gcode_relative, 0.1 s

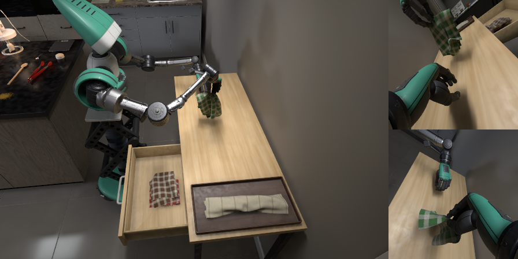R 578 -66 1084, -1 -1 -100, 36 93 -1, 0, tips 15 32 124, 23 47 124, 2 47 126, -13 47 121, -27 49 109. L 566 143 926, 6 -24 -97, -27 93 -24, 22, tips 15 -28 124, 21 -66 125, 4 -66 126, -12 -66 122, -27 -68 109. Base. Camera 354 -1139 1863, 9 71 -70, 99 -12 0

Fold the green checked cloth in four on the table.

T1 G91 G1 X0.5 Y1.5 Z2.0 A-0.1 B-0.4 C-2.9 S0.0
T2 G91 G1 X0.0 Y0.0 Z0.0 A0.0 B0.0 C0.0 S22.2
